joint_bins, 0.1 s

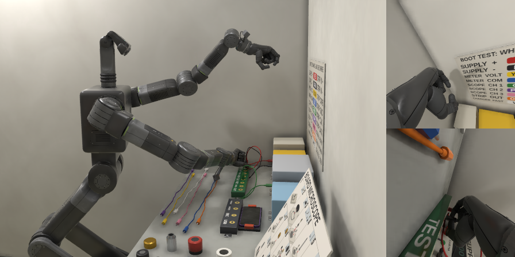R joints 60 4 -84 60 -7 -11 -4, 627 141 790, 90 14 -41, -13 99 4, 0, tips 16 37 104, 19 57 106, 6 45 62, -10 43 56, -22 42 51. L joints 102 -2 -34 44 20 -80 44, 722 54 1259, 38 -20 -90, -91 -26 -33, 8, tips 18 -30 106, 18 -64 108, 6 -43 74, -10 -40 66, -22 -39 59. Torso joints 263. Base. Camera 268 -1493 1339, 6 98 -21, 100 -7 -5

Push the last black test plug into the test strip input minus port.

128 129 128 130 128 127 128 1 127 128 128 128 129 129 128 128 128 128 128 128 128 128 128 128 128 128 128 128 128 128 23 128 128 128 128 128 128 128 128 128 128 128 128 128 128 128 128 128 128 128
